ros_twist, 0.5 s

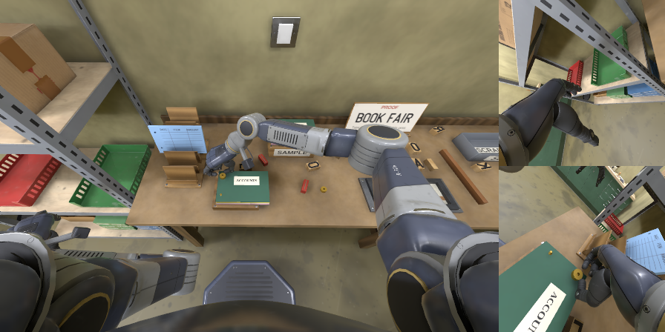R 453 104 55, 0 0 -100, -16 99 0, 10, tips 13 30 106, 18 67 108, 6 44 70, -9 40 63, -21 39 57. L 227 544 84, -7 34 -94, -85 -51 -13, 96, tips 15 12 123, 21 -106 124, 4 -106 125, -13 -107 122, -28 -104 102. Base. Head 0 56. Camera 106 2 627, 56 0 -83, 0 -100 0

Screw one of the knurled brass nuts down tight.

right_twist: {linear: {x: 0.000, y: -0.001, z: 0.000}, angular: {x: 0.00, y: 0.00, z: 0.00}}
right_gripper: {position: 0.000}
right_thumb: {thumb_x: -0.011, thumb_y: 0.020, thumb_z: -0.003}
right_index: {index_x: 0.008, index_y: -0.022, index_z: -0.005}
right_middle: {middle_x: 0.000, middle_y: 0.000, middle_z: 0.000}
right_ring: {ring_x: 0.000, ring_y: 0.000, ring_z: 0.000}
right_little: {little_x: 0.000, little_y: 0.000, little_z: 0.000}
left_twist: {linear: {x: -0.001, y: 0.000, z: 0.000}, angular: {x: 0.00, y: 0.00, z: 0.00}}
left_gripper: {position: 0.096}
left_thumb: {thumb_x: 0.000, thumb_y: 0.000, thumb_z: 0.000}
left_index: {index_x: 0.000, index_y: 0.000, index_z: 0.000}
left_middle: {middle_x: 0.000, middle_y: 0.000, middle_z: 0.000}
left_ring: {ring_x: 0.000, ring_y: 0.000, ring_z: 0.000}
left_little: {little_x: 0.000, little_y: 0.000, little_z: 0.000}
cmd_vel: {linear: {x: 0.000, y: 0.000}, angular: {z: 0.000}}
head: {pan: 0.00, tilt: 0.00}
